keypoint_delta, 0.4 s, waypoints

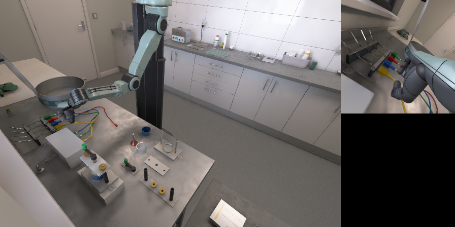R -580 670 782, -15 99 1, -82 -14 56, 13, tips 22 34 129, 23 79 131, 7 52 89, -13 49 79. Base. Camera 745, 4 59 80, 100 -7 0

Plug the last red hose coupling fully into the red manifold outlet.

R560484528529500500509504476t500500500i499500500m500500500r500500500 B500500500
